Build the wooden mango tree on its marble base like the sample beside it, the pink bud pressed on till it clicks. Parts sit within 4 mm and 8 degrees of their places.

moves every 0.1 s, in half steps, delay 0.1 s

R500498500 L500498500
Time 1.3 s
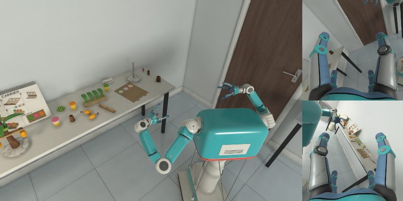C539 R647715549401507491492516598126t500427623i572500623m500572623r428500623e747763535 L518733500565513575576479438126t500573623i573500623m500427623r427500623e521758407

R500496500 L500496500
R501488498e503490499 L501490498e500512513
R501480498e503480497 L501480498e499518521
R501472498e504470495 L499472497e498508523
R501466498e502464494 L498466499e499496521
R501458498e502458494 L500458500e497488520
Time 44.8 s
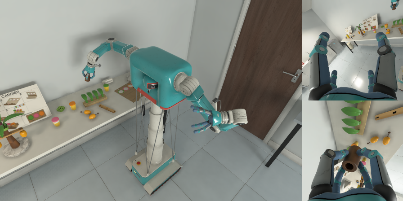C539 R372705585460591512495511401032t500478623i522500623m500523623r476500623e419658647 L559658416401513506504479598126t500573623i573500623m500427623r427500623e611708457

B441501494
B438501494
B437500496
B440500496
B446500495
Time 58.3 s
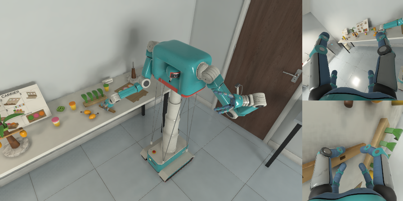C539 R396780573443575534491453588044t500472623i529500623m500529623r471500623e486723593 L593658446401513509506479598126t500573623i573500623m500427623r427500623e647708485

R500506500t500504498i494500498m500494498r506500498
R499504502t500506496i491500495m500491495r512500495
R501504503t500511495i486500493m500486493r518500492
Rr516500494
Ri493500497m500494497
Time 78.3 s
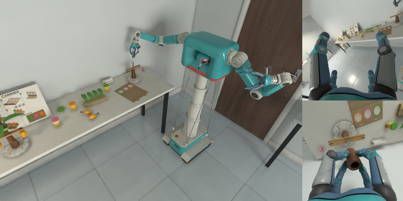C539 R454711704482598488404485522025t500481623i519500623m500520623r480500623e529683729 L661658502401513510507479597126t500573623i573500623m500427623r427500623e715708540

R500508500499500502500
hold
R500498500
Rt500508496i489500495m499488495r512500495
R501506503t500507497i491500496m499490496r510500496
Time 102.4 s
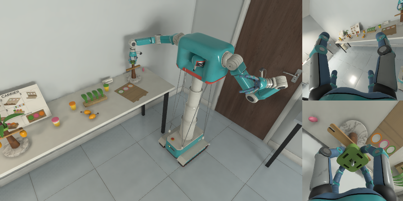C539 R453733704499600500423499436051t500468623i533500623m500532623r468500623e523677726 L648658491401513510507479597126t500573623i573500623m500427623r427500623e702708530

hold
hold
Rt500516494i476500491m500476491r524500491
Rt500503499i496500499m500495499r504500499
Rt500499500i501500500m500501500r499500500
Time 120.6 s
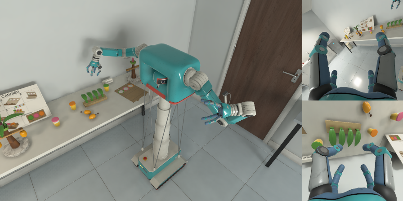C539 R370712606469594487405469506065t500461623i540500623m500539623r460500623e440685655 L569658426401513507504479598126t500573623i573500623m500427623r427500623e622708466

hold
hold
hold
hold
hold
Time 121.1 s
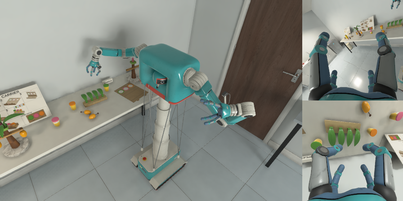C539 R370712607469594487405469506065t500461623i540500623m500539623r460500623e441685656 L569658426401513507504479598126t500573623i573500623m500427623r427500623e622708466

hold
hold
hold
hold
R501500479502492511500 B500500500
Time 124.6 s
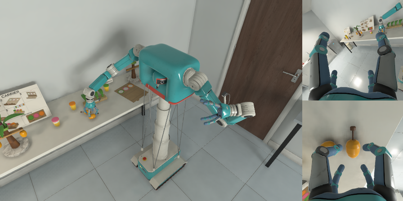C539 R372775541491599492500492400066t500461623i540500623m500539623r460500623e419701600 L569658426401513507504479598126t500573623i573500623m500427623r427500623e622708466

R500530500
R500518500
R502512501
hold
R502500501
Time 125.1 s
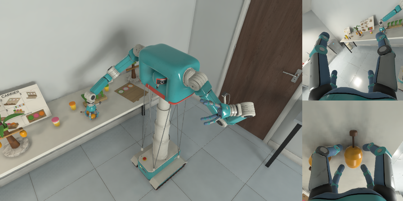C539 R372782541491599492500492400066t500461623i540500623m500539623r460500623e420703597 L569658426401513507504479598126t500573623i573500623m500427623r427500623e622708466

R500498500t500504500i495500500m500496500r504500500
Rm500495500r505500500
Rt500505500i494500500m500495500r505500500
Rt500505500i494500500m500495500r505500500
Rt500504500i494500500m500495500r505500500
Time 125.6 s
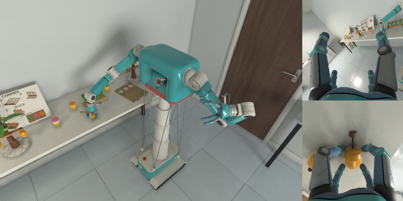C539 R372782540491599492500492400057t500465623i535500624m500535623r465500623e420703597 L569658426401513507504479598126t500573623i573500623m500427623r427500623e622708466

Rt500504500i494500500m500495500r505500500
Rt500504500i494500500m500495500r505500500
Rt500499500i499500499m500495500r505500500
Rt500499500i500500499m500495500r501500500
Rt500504499i493500498m500496499r504500499
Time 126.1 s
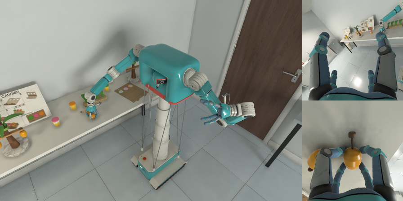C539 R372782540491599492500492400048t500467623i531500623m500529624r470500624e420703597 L569658426401513507504479598126t500573623i573500623m500427623r427500623e622708466

Rt500510497i485500496m500489496r512500496
Rt500515495i478500492m500482492r519500492
Rt500515495i478500492m500481492r521500492
hold
hold
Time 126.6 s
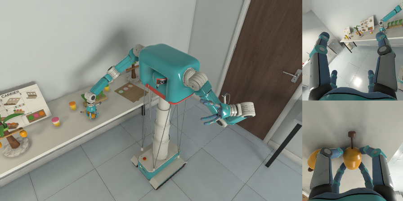C539 R372782541491599492500492400044t500470623i528500623m500527623r471500623e420703597 L569658426401513507504479598126t500573623i573500623m500427623r427500623e622708466

R500486500i479499492r519499493
R501472503i479499492r519499493
R507456522502498501500
R516446546506496500500
R526456577515492501500
R536472602523486502500i479499492r519499493
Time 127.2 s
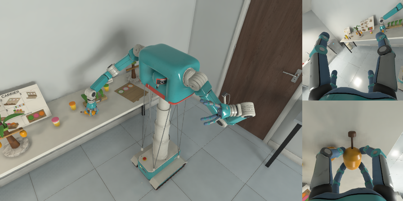C539 R374773547491599495502495400044t500470623i528500623m500527623r471500623e419699610 L569658426401513507504479598126t500573623i573500623m500427623r427500623e622708466

R541484612528480506500i479499492r519499493
R542488615528476512500i479499492r519499493
R542490616528472516500i479498492r519498493
R542490615529470519500t500515495i479498492r519498493
R542490615533470520500i479498492r519498493
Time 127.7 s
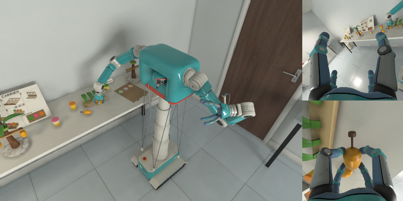C539 R384769576481597515520519404044t500470623i528500623m500527623r471500623e422692630 L569658426401513507504479598126t500573623i573500623m500427623r427500623e622708466

R542490615538472520500i479498492r519498493
R542492615541478515500i479498492r519498493
R541492612544486507500i479498492r519498493
R538492609550496496500i479498492r519498493
R535492606553504487500i479498492r519498493
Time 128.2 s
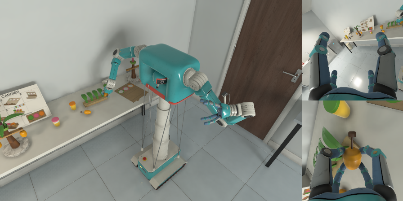C539 R396767611462581545535558426044t500470623i528500623m500527623r471500623e428683646 L569658426401513507504479598126t500573623i573500623m500427623r427500623e622708466

R533492599552510478500i479498492r519498493
R531492592550514473500i479498492r519498493
R529492587549516470500i479497492r519497493
R529494587547516468500i479497492r519497493
R530494589546516465500i479497492r519497493
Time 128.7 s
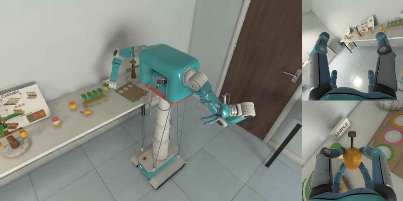C539 R405765638484556581545577455044t500470623i528500623m500527623r471500623e428685644 L569658426401513507504479598126t500573623i573500623m500427623r427500623e622708466

R531494598544516465500i479497492r519497493
R535494606542514466500i479497492r519497493
R542494610538510469500i479497492m501482493r519497493
R549492608532506475500i479497492m501482493r519497493
R555494602526504481500i479497492m501482493r519497493
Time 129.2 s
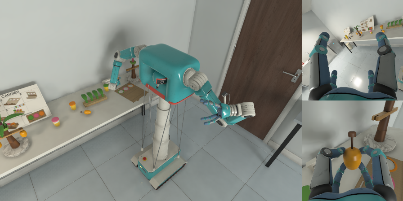C539 R416763666508521597565573479044t500470623i528500623m500527623r471500623e431689645 L569658426401513507504479598126t500573623i573500623m500427623r427500623e622708466

R554496576516500491500i479497492m501482493r519497493
R543498547505500498500i479497492m501482493r519497493
R524496521500500500500i479497492m501482493r519497493
Ri479497492m501482493r519497493
Ri479497492m501482493r519497493
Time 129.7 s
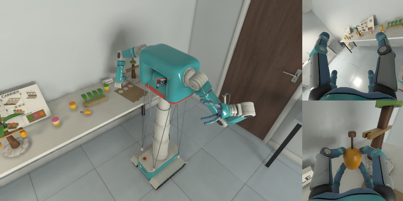C539 R426762681509511599570570485044t500470623i528500623m500527623r471500623e435688650 L569658426401513507504479598126t500573623i573500623m500427623r427500623e622708466

Ri479496492m501482493r519496493
Ri479496492m501482493r519496493
Ri479496492m501482493r519496493
R508498507i479496492m501482493r519496493
R521500518502500501500i479496492m501483493r519496493
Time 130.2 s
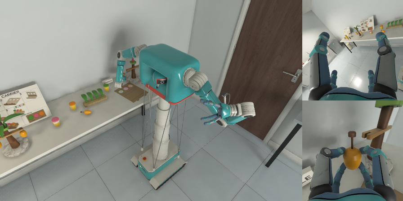C539 R426762681510511599570570485044t500470623i528500623m500527623r471500623e435688650 L569658426401513507504479598126t500573623i573500623m500427623r427500623e622708466

R531500526i479496492m501483493r519496493
R535500527502498501500i479496492m501483493r519496493
R530498523i479496492m501483493r519496493
R523498519i479496492r519496493
R520498516i479496492r519496493
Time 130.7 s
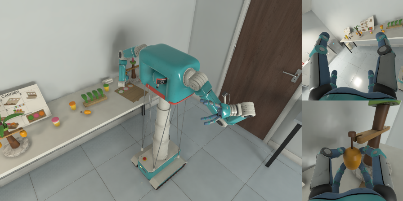C539 R434763687509510599569571487044t500470623i528500623m500527623r471500623e439687653 L569658426401513507504479598126t500573623i573500623m500427623r427500623e622708466

R518498515i479496492r519496493
R515500512i479496492r519496493
R508504507i479496492r519496493
Ri479496492m501483494r519496493
R500500500i479496492m501483494r519496493
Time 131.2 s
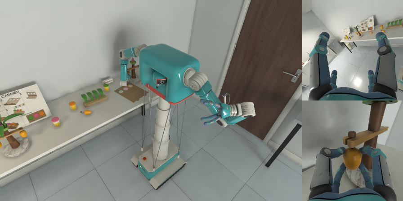C539 R438763690509510599569571487044t500470623i528500623m500527623r471500623e440688654 L569658426401513507504479598126t500573623i573500623m500427623r427500623e622708466

Ri479496492m501483494r519496493
Ri479496492r519496493
Ri479496492r519496493
Rt500508498i489498497m500491497r510498497
Rt500499500i499500500m500499500r501500500
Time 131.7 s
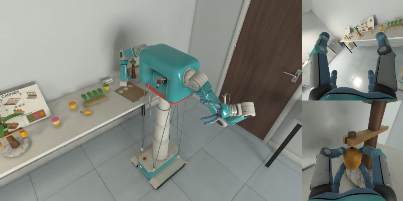C539 R438763690509510599569571487044t500470623i528500623m500527623r471500623e440688654 L569658426401513507504479598126t500573623i573500623m500427623r427500623e622708466

Rt500499500i501500500m500501500r499500500
Rt500498500i502500500m500503500r498500500
Rt500497500i503500500m500504500r497500500
Rt500497500i503500500r497500500
hold
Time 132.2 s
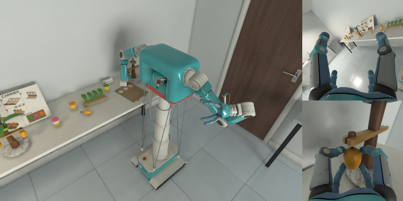C539 R438763690509510599569571487052t500466623i532500624m500531623r468500623e440688654 L569658426401513507504479598126t500573623i573500623m500427623r427500623e622708466

Ri503500500m500503500r498500500
Rm500503500r498500500
Ri502500499
hold
hold
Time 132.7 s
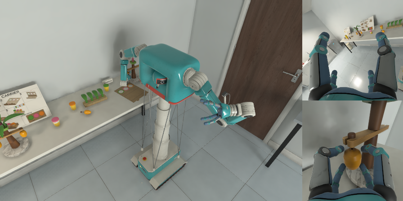C539 R438763690509510599569571487056t500465623i535500624m500534623r465500623e440688654 L569658426401513507504479598126t500573623i573500623m500427623r427500623e622708466

hold
R500498489
R499496474
R495494447
R491492425498500499500
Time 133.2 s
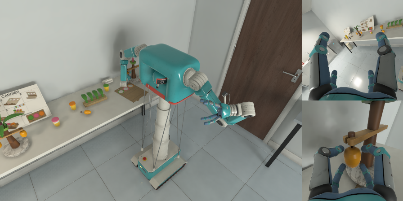C539 R437763686509510599569571487057t500465623i535500623m500535623r465500623e439688653 L569658426401513507504479598126t500573623i573500623m500427623r427500623e622708466

R481490404487496489500
R474488393471490479500t500496500i504500500m500504500r496500500
R472488399462480476500m500505500r495500500
R473490414459470479500
R475492427460464482500t500498500
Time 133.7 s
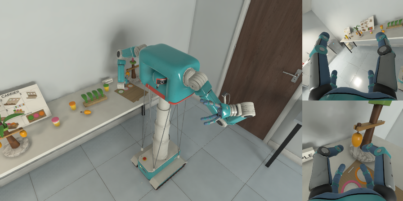C539 R431761660500531595581556481063t500462623i538500623m500538623r462500623e433683650 L569658426401513507504479598126t500573623i573500623m500427623r427500623e622708466

R478492437461458484500
R480494442464454487500
R481494445468452489500
R479494444470450483500
R479494446473450480500
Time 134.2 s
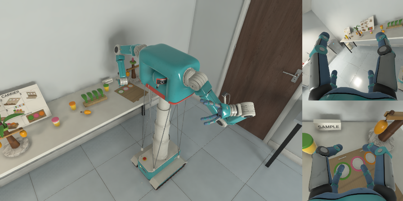C539 R425761642471563572592540502066t500460623i539500623m500540623r460500623e429673652 L569658426401513507504479598126t500573623i573500623m500427623r427500623e622708466

R482494454479458482500
R486496467486472485500
R493496485494486492500
R498498495
hold
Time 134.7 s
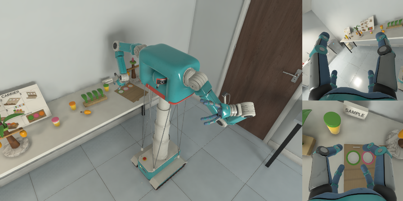C539 R421760633463576553593530523066t500460623i539500623m500540623r460500623e428667653 L569658426401513507504479598126t500573623i573500623m500427623r427500623e622708466

R500498500
B501500500
B507500500
B518500500
B530500499
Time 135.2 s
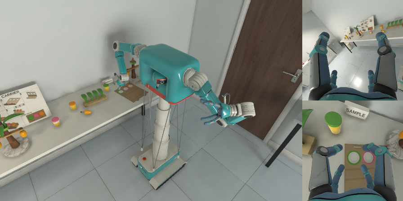C539 R420760632462576553593530523066t500460623i539500623m500540623r460500623e425667650 L568657425401513507504479598126t500573623i573500623m500427623r427500623e619708463

B541500499
B550500498
B557500497
B561500497
B563499496
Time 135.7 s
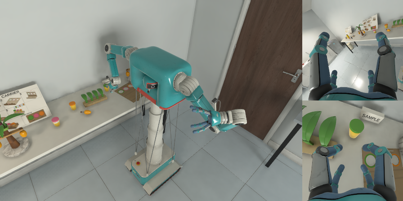C539 R399760615463576553593530523066t500460623i539500623m500540623r460500623e403667632 L548658408401513507504479598126t500573623i573500623m500427623r427500623e597708445

B562499495
B558499498
B551499499
B542499500
B531499501
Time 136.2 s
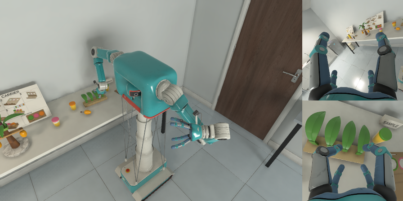C539 R376760596464576554593530521066t500460623i539500623m500540623r460500623e383667615 L521658387401513509506479598126t500573623i573500623m500427623r427500623e574708425

B518499502
hold
hold
hold
hold
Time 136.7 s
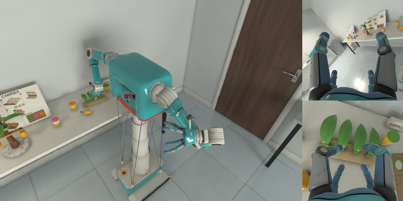C539 R372760593463576554593530521066t500460623i539500623m500540623r460500623e379667612 L517658384401513509506479598126t500573623i573500623m500427623r427500623e570708422

hold
hold
hold
hold
hold
